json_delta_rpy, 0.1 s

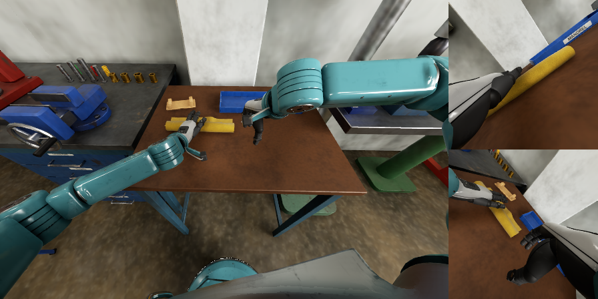R 487 -165 946, 0 0 -100, 100 4 0, 62, tips 15 8 124, 21 85 125, 4 85 125. L 600 7 838, 38 -21 -90, -89 17 -42, 30, tips 56 -103 75, 27 -143 97, 4 -153 102. Base. Camera 179 -15 1269, 62 -13 -78, -20 -98 0

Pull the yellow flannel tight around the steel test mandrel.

{"left": {"position": {"x": -0.7, "y": -0.1, "z": -3.8}}}
